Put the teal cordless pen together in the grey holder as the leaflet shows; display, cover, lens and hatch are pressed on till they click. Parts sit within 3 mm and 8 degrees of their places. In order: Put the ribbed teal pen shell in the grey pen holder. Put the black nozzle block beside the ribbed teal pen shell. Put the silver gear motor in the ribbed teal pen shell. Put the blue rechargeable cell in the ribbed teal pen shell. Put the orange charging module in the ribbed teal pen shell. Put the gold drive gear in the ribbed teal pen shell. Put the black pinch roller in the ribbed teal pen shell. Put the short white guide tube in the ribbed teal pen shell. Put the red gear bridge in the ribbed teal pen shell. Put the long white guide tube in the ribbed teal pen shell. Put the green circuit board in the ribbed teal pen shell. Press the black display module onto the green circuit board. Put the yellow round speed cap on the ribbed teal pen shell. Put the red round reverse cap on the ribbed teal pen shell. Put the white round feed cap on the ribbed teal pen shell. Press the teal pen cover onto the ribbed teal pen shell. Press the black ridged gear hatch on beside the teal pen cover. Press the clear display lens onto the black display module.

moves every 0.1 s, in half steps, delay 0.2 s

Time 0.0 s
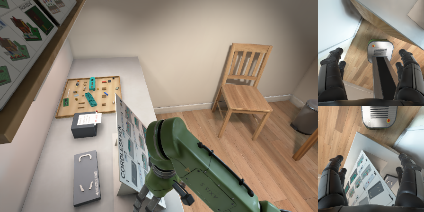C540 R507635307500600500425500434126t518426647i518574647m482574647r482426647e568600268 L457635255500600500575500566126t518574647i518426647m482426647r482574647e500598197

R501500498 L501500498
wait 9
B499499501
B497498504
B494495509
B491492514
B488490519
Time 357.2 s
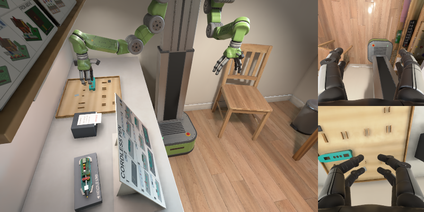C540 R399652486500600500511500401031t519476647i518523646m482523647r482476646e468605519 L610627491500600500402500478126t518574647i518426647m482426647r482574647e600590563

R482500575500560500500
R483500574501562498500
R484502572501562498500
R483506571502560501500
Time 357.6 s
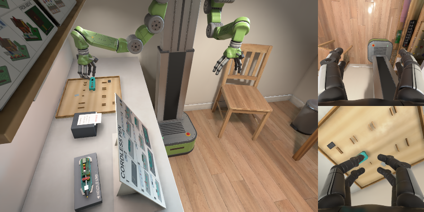C540 R395652503500600499461499408031t519476647i518523646m482523647r482476646e468606525 L610627491500600500402500478126t518574647i518426647m482426647r482574647e600590563

R484514569502560501500
R486520566500560500500
R489534555500560500500
R490546542502556501500
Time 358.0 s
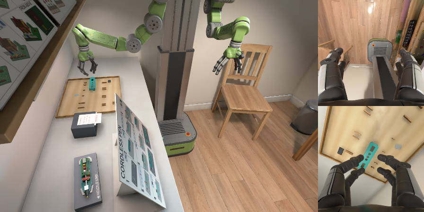C540 R391654518500600500425500434031t519476647i518523646m482523647r482476646e466606530 L610627491500600500402500478126t518574647i518426647m482426647r482574647e600590563

R497552522502544501500
R500548507499530502500
R502538501499516502500
R502528501
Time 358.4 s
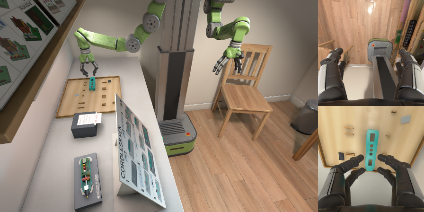C540 R389663527500600500405500468031t519476647i518523646m482523647r482476646e465608533 L610627491500600500402500478126t518574647i518426647m482426647r482574647e600590563

R503514499
R503504499
hold
hold
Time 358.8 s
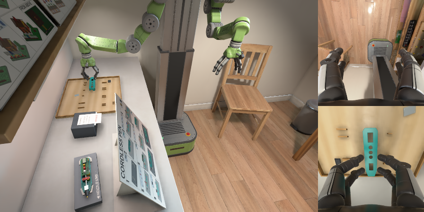C540 R389670527500600500403500476031t519476647i518523646m482523647r482476646e466609533 L610627491500600500402500478126t518574647i518426647m482426647r482574647e600590563

hold
hold
R504510498
R505520496
R505524496
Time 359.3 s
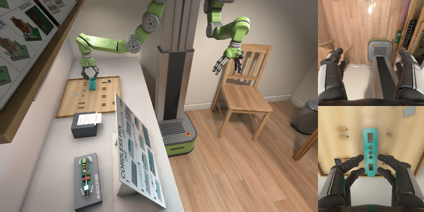C540 R389670527500600499403500475031t519476647i518523646m482523647r482476646e466609533 L610627491500600500402500478126t518574647i518426647m482426647r482574647e600590563

R501522498502500501500
R500518500
R502514501
R502506501
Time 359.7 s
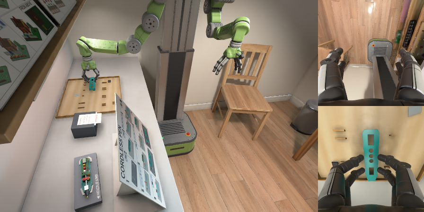C540 R389675526500600500403500475031t519476647i518523646m482523647r482476646e466609533 L610627491500600500402500478126t518574647i518426647m482426647r482574647e600590563

hold
hold
hold
R502500501
hold
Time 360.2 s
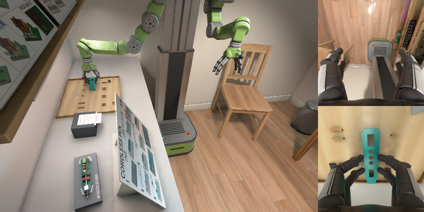C540 R389677527500600500403500475031t519476647i518523646m482523647r482476646e466609533 L610627491500600500402500478126t518574647i518426647m482426647r482574647e600590563

hold
R502500501t500503500i500498500m500497500r500502500
Rt500505500i500495500m500495500r500504500
Rt500505500m500495500
Rt500505500i500495500m500494500r500504500
R503502499t500505500i500495500r500504501
Rt500502499i500496498m500495498r500503499
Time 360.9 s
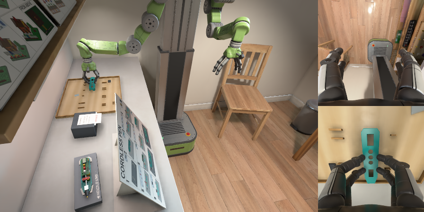C540 R389677527499600500403499475024t519480647i518520647m482521647r482479646e466609533 L610627491500600500402500478126t518574647i518426647m482426647r482574647e600590563

Rt500505498i500491497m500491497r500509497
Rt500509496i500486495m500486494r500514495
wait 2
R504490501
R504474501500498500500
R500452500500486500500
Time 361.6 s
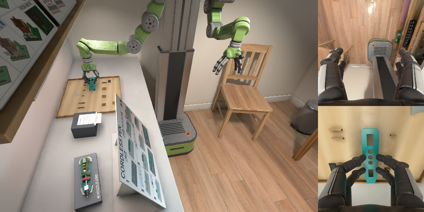C540 R389677527499600500403500475022t519482647i518520647m482519647r482478647e466609533 L610627491500600500402500478126t518574647i518426647m482426647r482574647e600590563

R503440499500472500500
R504428491500456500500
R506424480501442498500
R511434459501436498500
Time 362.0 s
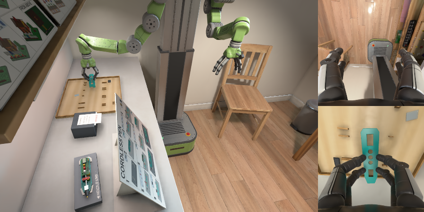C540 R389669526499600500406499466022t519482647i518520647m482519647r482478647e467609533 L609627491500600500402500478126t518574647i518426647m482426647r482574647e600590563

R518450439501436498500
R521468427501436498500
R521478420499436497500
R522488418499436497500
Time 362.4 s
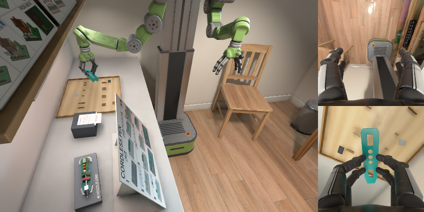C540 R392655518499600501430500429022t519482647i518520647m482519647r482479647e467607530 L610627491500600500402500478126t518574647i518426647m482426647r482574647e600590563

R524494419498436499500
R524498419500438500500
R523498421500438500500
R522498425497442501500
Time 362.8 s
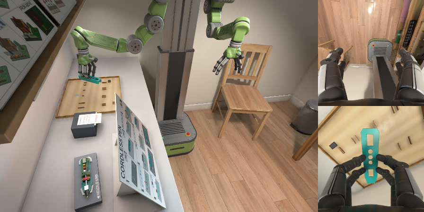C540 R396652501500600501470501405022t519482647i518520647m482519647r482479647e468606524 L610627491500600500402500478126t518574647i518426647m482426647r482574647e600590563

R521498432497446501500
R517498441500454500500
R514498456500464500500
R510498475498480499500
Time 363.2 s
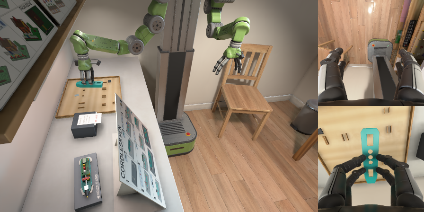C540 R400653485500600500513500401022t519482647i518520647m482519647r482479647e469605518 L610627491500600500402500478126t518574647i518426647m482426647r482574647e600590563

hold
hold
hold
B502500500
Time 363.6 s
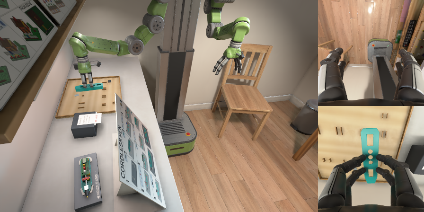C540 R402652478500600501530501405022t519482647i518520647m482519647r482479647e468604515 L610627491500600500402500478126t518574647i518426647m482426647r482574647e600590563

B508500500
B516500500
B525500500
B534500500
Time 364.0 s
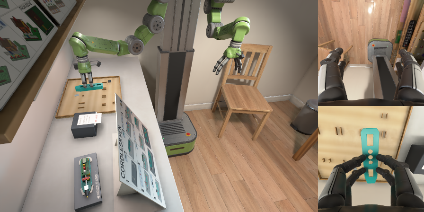C540 R402652478500600500529500404022t519482647i518520647m482519647r482479647e469604514 L610627491500600500402500478126t518574647i518426647m482426647r482574647e601590562

B541500501
B547500501
B552500500
B556500500
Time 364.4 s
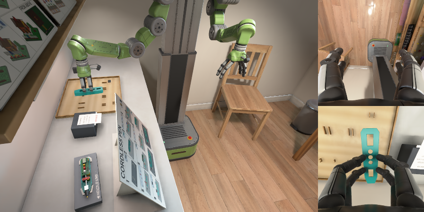C540 R405652467500600500529500404022t519482647i518520647m482519647r482479647e471604501 L612627480500600500402500478126t518574647i518426647m482426647r482574647e604590549

B559500501
B560500501
B560500500
B559500500
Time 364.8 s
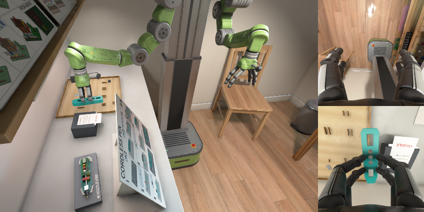C540 R411652441500600500530500404022t519482647i518520647m482519647r482479647e477604478 L618627455500600500403500478126t518574647i518426647m482426647r482574647e609590526

B557500501
B553500501
B547500500
B541500500
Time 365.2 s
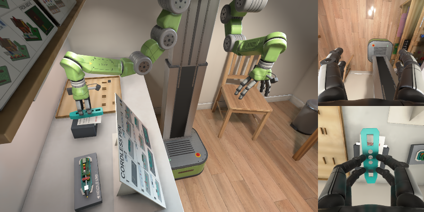C540 R416653419500600500530500405022t519482647i518520647m482519647r482479647e483604454 L623627432500600500403500478126t518574647i518426647m482426647r482574647e614590502

B534500500
B527500500
B518500500
B509500501
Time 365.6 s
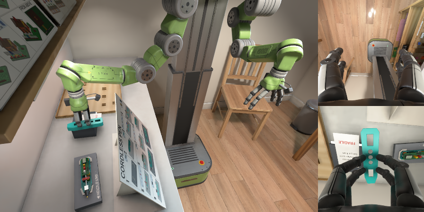C540 R421653398500600500530500405022t519482647i518520647m482519647r482479647e487604436 L628627412500600500403500477126t518574647i518426647m482426647r482574647e619590485

hold
hold
hold
hold
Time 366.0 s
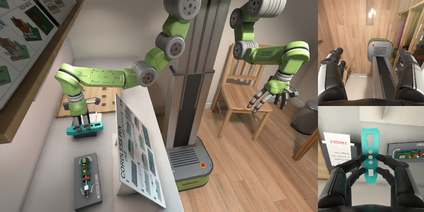C540 R422653393500600500530500405022t519482647i518520647m482519647r482479647e488604431 L630627407500600500403500477126t518574647i518426647m482426647r482574647e620590480

hold
hold
hold
hold
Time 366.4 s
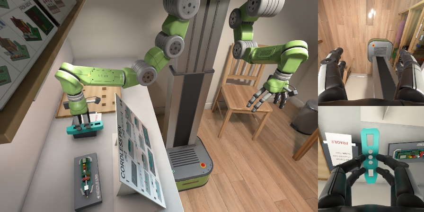C540 R422652394500600500530500405022t519482647i518520647m482519647r482479647e488604431 L629627408500600500403500477126t518574647i518426647m482426647r482574647e620590480

hold
R507498483500480500500
R510498461499460502500
R513496446499446502500
